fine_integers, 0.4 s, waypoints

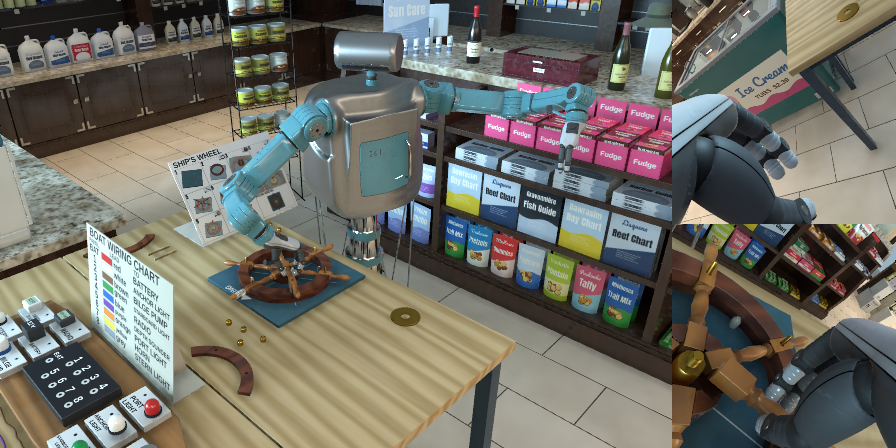R 319 -476 77, 5 3 -100, 30 95 4, 11, tips 16 31 124, 21 57 126, 5 58 125. L 539 379 264, 0 0 -100, -59 81 0, 30, tips 15 -24 124, 21 -69 125, 4 -70 125. Base. Camera 1634 -1116 991, -76 46 -47, 53 85 -3
31874,-47643,7654,4760,30621,586,1144,1556,3104,12427,2128,5735,12554,462,5761,12521,53899,37927,26400,-9675,29857,23,3048,1524,-2422,12412,2090,-6944,12547,393,-6996,12546,0,0,0

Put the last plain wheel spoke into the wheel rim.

31888,-47638,7406,4751,30615,595,0,1534,4041,12190,2052,5247,12396,405,5444,12381,53896,37925,26386,-9676,29858,27,3069,1527,-2432,12413,2087,-6950,12545,397,-6944,12541,-19,2,0
